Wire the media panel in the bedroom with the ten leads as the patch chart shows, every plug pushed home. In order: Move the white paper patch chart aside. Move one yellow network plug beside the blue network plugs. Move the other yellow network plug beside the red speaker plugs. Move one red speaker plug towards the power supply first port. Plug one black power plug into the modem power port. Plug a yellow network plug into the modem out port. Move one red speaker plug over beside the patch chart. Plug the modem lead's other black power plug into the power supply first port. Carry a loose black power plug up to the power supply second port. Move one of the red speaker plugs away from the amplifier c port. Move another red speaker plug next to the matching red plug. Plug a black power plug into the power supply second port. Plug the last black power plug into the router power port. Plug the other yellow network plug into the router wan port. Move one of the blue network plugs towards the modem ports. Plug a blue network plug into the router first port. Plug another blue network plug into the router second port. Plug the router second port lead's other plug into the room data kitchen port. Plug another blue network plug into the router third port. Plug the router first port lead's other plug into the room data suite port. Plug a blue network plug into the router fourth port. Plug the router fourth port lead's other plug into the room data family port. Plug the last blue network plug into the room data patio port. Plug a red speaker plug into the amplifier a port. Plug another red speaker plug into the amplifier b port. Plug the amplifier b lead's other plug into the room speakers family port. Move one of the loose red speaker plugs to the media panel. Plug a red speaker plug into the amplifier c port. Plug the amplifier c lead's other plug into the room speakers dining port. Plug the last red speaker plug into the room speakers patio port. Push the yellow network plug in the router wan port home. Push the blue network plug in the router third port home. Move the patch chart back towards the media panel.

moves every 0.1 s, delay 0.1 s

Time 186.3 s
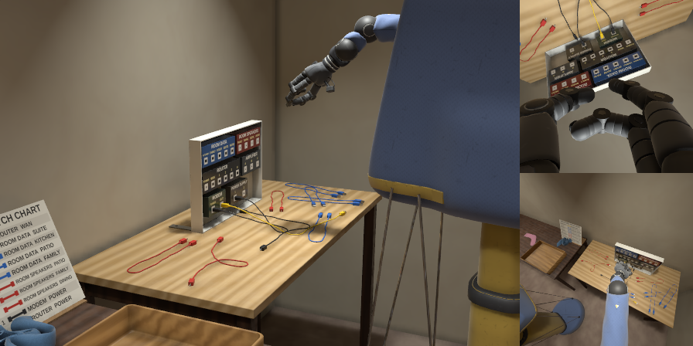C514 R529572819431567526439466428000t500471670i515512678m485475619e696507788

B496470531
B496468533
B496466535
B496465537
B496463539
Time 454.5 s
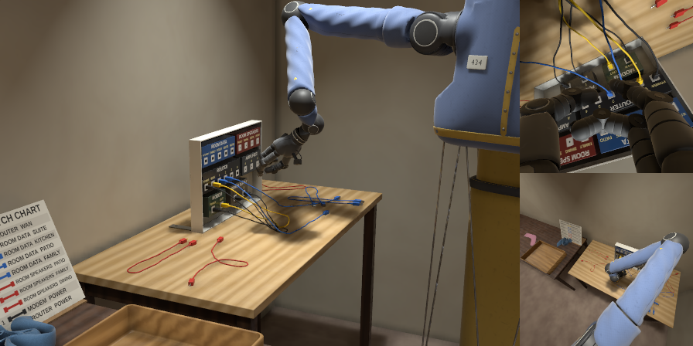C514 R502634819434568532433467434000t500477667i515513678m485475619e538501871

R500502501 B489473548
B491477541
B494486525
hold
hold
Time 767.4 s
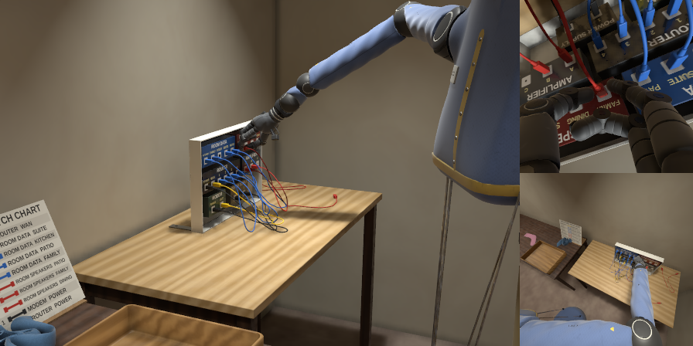C514 R485621868432567530436465432000t500470671i515511677m485475619e632503814

R512499494t500501500
R523497489
R535492483
R544489479
R547486477
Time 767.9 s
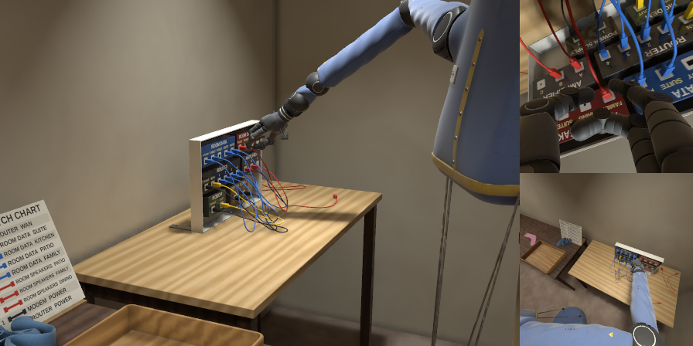C514 R499618862432567530435465432000t500471671i515512678m485475619e638490812

R546486477
R539487480
R531490484e516481494
R521493489e511488496
R514495493
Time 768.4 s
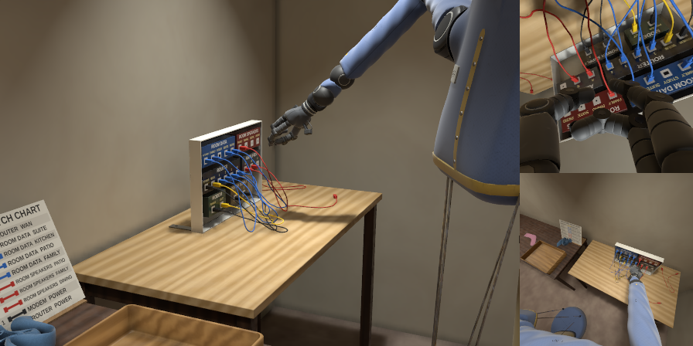C514 R517612853432567530436465432000t500471671i515512678m485475619e648474808

R508499495
hold
hold
hold
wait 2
B499498500
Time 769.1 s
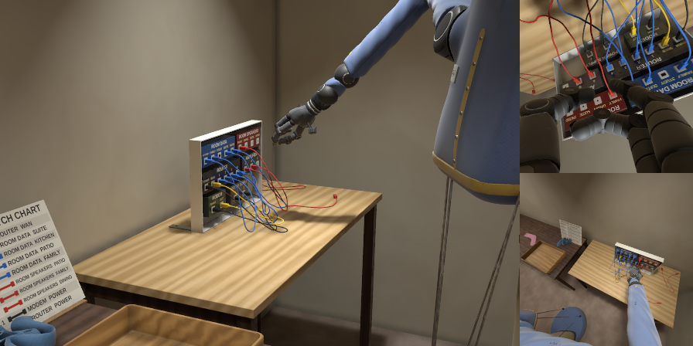C514 R519612852432567530436465432000t500471671i515512678m485475619e648473807

B498496500
B497492500
R502500500 B496489500
B495486501
B494482501
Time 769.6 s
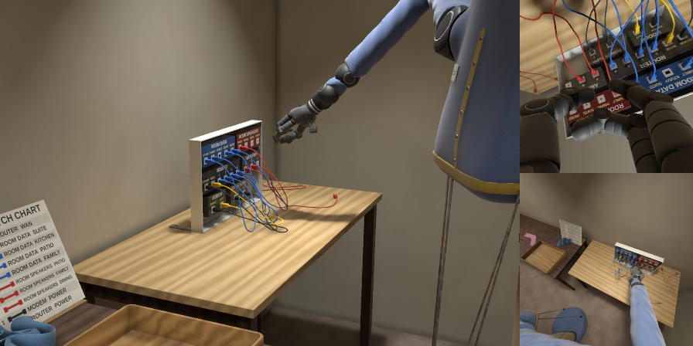C514 R520612856432567530436465432000t500471671i515512678m485475619e650473810

B493479500
B492477500
B491474501
B490471501
B489469500
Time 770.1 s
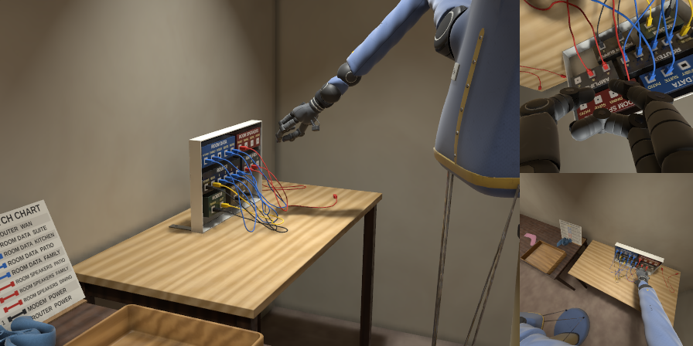C514 R523612867432567530436465432000t500471671i515512678m485475619e653473821

B488467500
B487465501
B487463501
B486461501
B486460501
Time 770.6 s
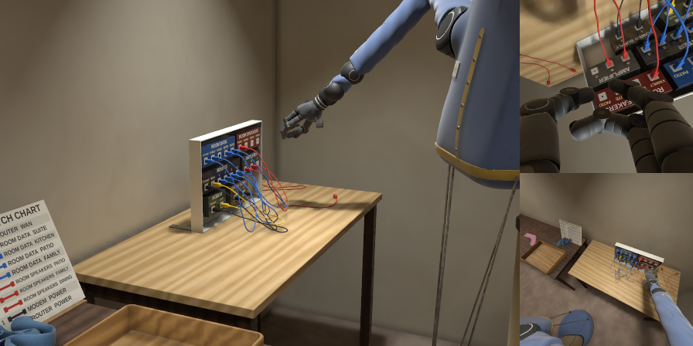C514 R529612886432567529436465432000t500471671i515512678m485475619e658473839

B486460501
B485460500
B485459500
B485459501
B486459501
